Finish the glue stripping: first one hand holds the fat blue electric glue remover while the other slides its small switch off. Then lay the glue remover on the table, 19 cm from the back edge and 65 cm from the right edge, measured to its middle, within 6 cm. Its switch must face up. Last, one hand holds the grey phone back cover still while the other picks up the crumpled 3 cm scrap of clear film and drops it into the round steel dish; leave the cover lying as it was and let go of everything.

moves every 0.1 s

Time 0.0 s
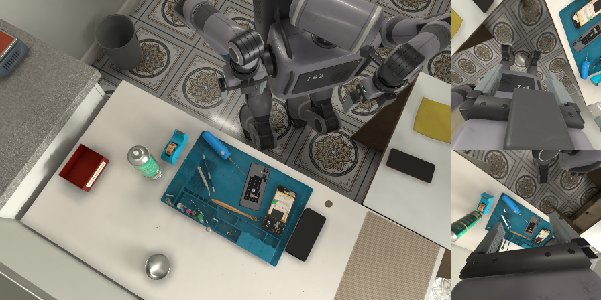C573 R508709354501600501596499527094e476689408 L593710347500600500404500474094e639689390

hold
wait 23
R498503500501504500476
R496508500502509499500
R493514500504516498500e488508496
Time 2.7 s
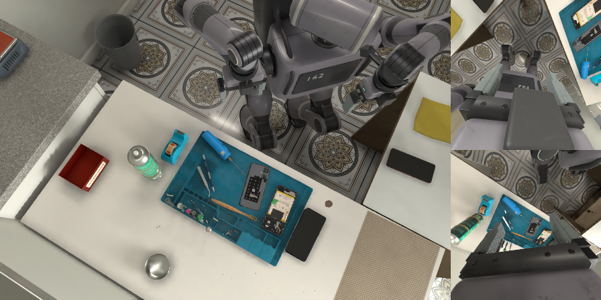C573 R507710354501600502598498521094e475689408 L593710347500600500404500474094e639689390

R490519500506523498500e481514491
R486524499508529497500e477519490
R485528499508533497500
R485529498508534496500
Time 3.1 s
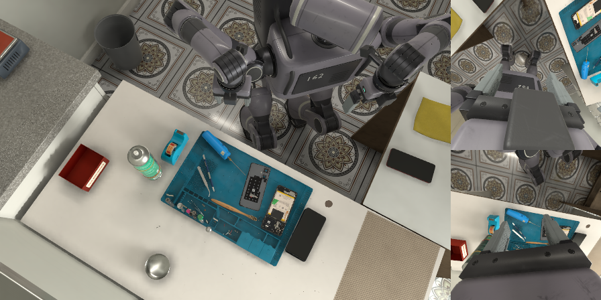C573 R502721354508599511598494481070e467696406 L593710347500600500404500474094e639689390

R486529498508534495500
R486529498507535494500
R487528499506535494500e485520512
R487528498505534493500e486521516
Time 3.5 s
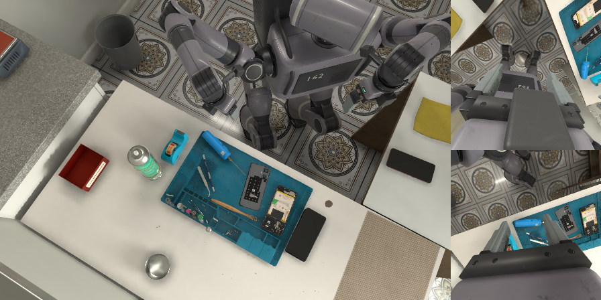C573 R497733353523596514575492434070e461702410 L593710347500600500404500474094e639689390

R487529497504534491500
R487528497503535491500e489523524
R487527498502535491500e488529524
R487526497501534491500e489533525
